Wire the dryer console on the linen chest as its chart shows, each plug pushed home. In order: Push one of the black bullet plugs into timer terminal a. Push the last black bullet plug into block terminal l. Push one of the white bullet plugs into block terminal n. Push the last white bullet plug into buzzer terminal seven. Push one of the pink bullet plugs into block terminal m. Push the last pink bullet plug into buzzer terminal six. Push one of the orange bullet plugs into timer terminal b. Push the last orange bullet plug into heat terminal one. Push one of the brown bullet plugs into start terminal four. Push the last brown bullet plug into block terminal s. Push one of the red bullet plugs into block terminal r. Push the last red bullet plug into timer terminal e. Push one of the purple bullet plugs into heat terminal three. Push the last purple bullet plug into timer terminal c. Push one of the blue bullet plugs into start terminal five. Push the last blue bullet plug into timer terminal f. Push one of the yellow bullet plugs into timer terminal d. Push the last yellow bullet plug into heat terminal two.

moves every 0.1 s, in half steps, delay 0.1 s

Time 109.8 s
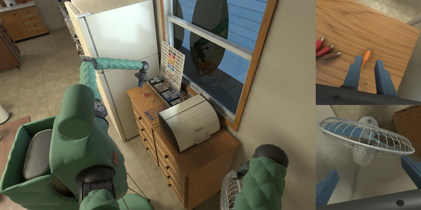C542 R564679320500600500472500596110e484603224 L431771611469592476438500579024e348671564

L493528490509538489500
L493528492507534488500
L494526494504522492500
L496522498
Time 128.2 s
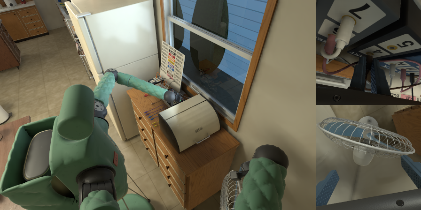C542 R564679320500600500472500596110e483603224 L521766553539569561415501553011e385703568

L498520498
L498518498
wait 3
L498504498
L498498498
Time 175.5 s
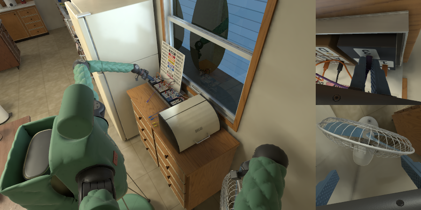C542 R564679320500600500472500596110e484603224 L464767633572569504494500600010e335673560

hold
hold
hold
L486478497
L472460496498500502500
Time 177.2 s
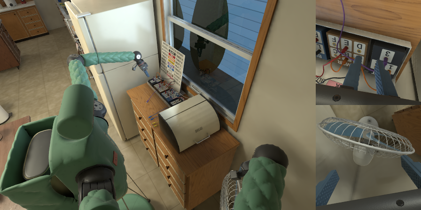C542 R564679320500600500472500596110e484603224 L454745615532595492460521589024e332660557

L496510440480484529500
L494512439480482529500
L496514442480482529500
L496518442480482529500
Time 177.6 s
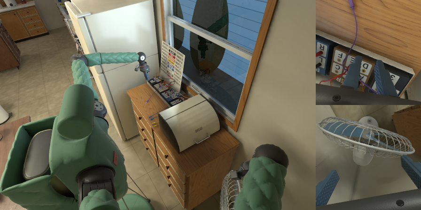C542 R564679320500600500472500596110e484603224 L454747604513597481444523580024e336662559

L496520442478482531500
L496522444478484531500
L495524446480484531500
L495526446480482529500
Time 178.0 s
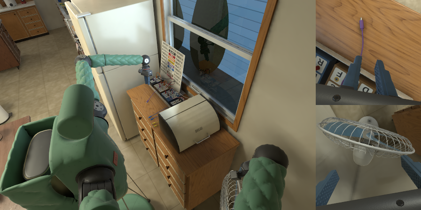C542 R564679320500600500472500596110e484603224 L453752592496595468430521569024e343666562

L495526450480482529500
L495530450478482529500
L495534454480482529500
L495538456480482531500
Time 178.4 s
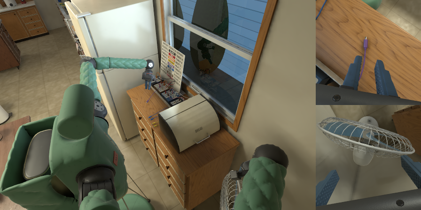C542 R564679320500600500472500596110e484603224 L452758582482587453419514556024e349672564

L494540464480484529500
L494546472480484527500
L493542482487488519500
L495534488493494510500
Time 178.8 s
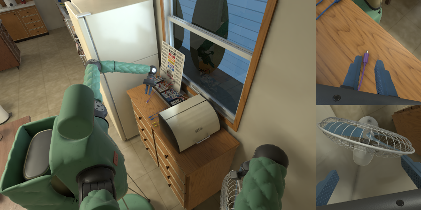C542 R564679320500600500472500596110e484603224 L452766576473576441411504546024e356679566

L497518492498498504500
hold
hold
hold
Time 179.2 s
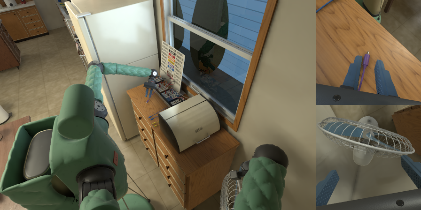C542 R564679320500600500472500596110e483603224 L451773573470570436409500542024e359682567

L496510494504502498500
L495524488506506496500
L493532484506506496500
L493530484504504496500
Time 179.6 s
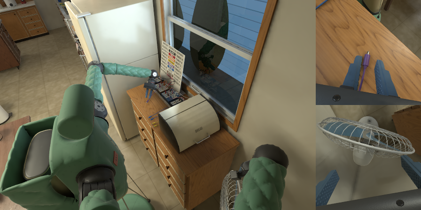C542 R564679320500600500472500596110e483603224 L451775573470572438410500543024e359683567

L495524486
L495516490502502500500
hold
hold
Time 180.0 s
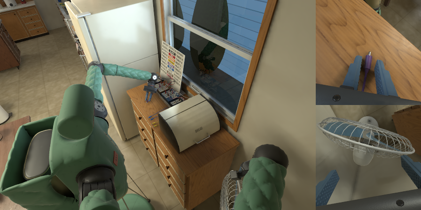C542 R564679320500600500472500596110e483603224 L450781570470574440411500545024e359683567

hold
L498496498500500498476
hold
hold
hold
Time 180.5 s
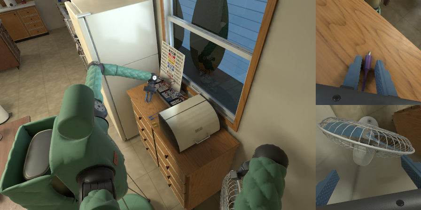C542 R564679320500600500472500596110e483603224 L449781570470574440411501546018e359683567

hold
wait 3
L500476498504500498500
L498454496510502495500
L498432496519504485500
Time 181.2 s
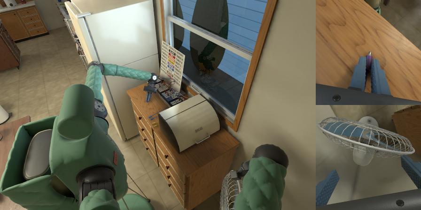C542 R564679320500600500472500596110e483603224 L449781570470574440411501546010e358682567

L498428496527506480500
L498424500531506478500
L502424500532506476500e453454483
L512426507532508476500
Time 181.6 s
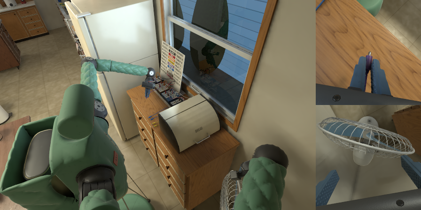C542 R564679320500600500472500596110e483603224 L449767570478587456413503549010e348670564

L521434511530508476500
L531442520529506478500
L542450527532506476500
L550464531532508476500
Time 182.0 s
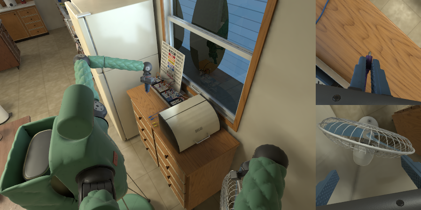C542 R564679320500600500472500596110e484603224 L454753573492597477416506555010e340663561

L556474536534508476500
L560484538534506476500
L560490538532506476500
L560492538532508476500
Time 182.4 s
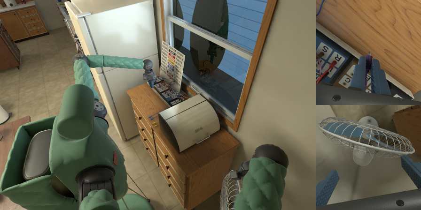C542 R564679320500600500472500596110e484603224 L465748580507600499420506560010e339663560

L560494540534508476500
L560494538534506476500
L560494540534506476500
L560498538534508476500
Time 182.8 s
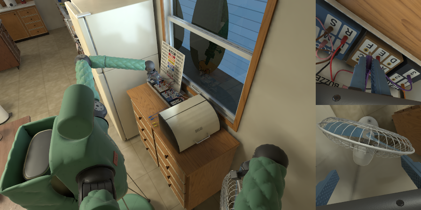C542 R564679320500600500472500596110e484603224 L478747589524595520425505565010e342665562

L558506538532508476500
L556520538532506476500
L548534533532506476500
L533550520531506478500
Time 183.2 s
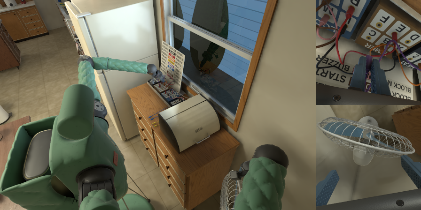C542 R564679320500600500472500596110e484603224 L490749597540583539429502570010e346669563

L517558511527506480500
L506550502517504487500
L500538498
L498520498
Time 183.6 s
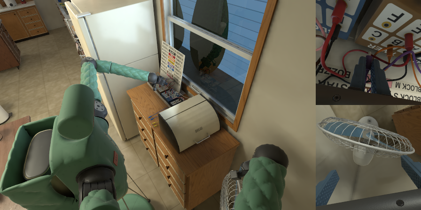C542 R564679320500600500472500596110e484603224 L495760600552569550432499573010e350673565

L498510498
hold
hold
hold
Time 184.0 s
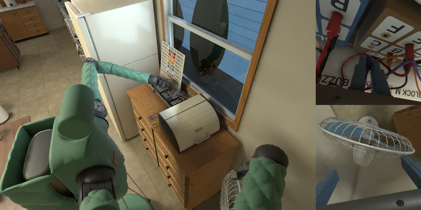C542 R564679320500600500472500596110e484603224 L495763600552569550432499573010e351674565

L496502496502500498500
L496506496504500496500
L496508496
L498508498
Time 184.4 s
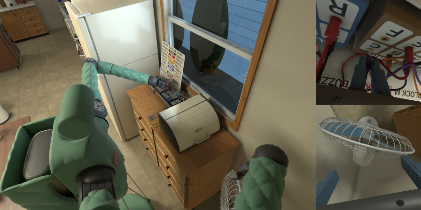C542 R564679320500600500472500596110e484603224 L495764600553567552432498573010e351674565

L498508498
L500508498
L498512498
L498514498
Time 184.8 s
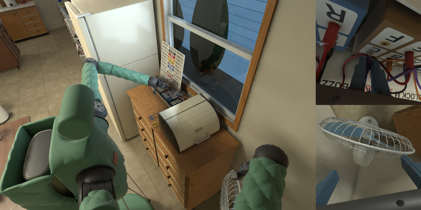C542 R564679320500600500472500596110e484603224 L495766600554566552432499573010e351675565

L498518498
L498520498
hold
hold
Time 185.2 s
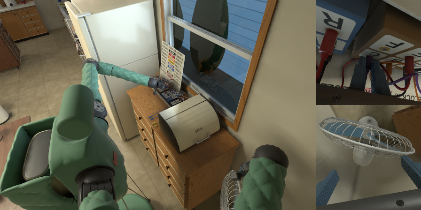C542 R564679320500600500472500596110e484602224 L495767600554566552432498573011e352675565

hold
L498502498
L498496498
L498494498
